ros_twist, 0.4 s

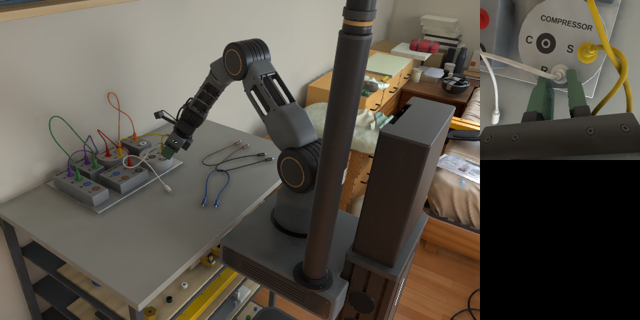R 618 -81 67, 49 20 -85, 38 -92 1, 20. Base. Camera -283 806 772, 48 -72 -50, -82 -58 4

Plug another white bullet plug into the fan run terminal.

twist: {linear: {x: -0.010, y: 0.000, z: 0.067}, angular: {x: -0.01, y: -0.07, z: -0.06}}
gripper: {position: 0.020}
cmd_vel: {linear: {x: 0.000, y: 0.000}, angular: {z: 0.000}}
